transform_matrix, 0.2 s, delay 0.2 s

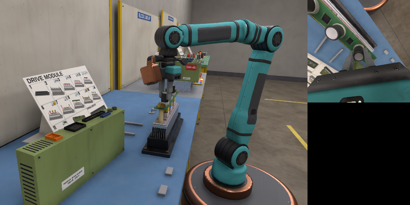R 400 266 206, 0 0 -100, -82 57 0, 28. Camera 297 1130 433, 16 -95 -28, -98 -18 4
matrix: -0.569 -0.823 -0.001 0.400 -0.823 0.569 0.001 0.266 0.000 0.001 -1.000 0.206; gripper: 0.028

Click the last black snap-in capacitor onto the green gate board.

matrix: -0.569 -0.823 -0.001 0.400 -0.823 0.569 0.001 0.266 0.000 0.001 -1.000 0.209; gripper: 0.042
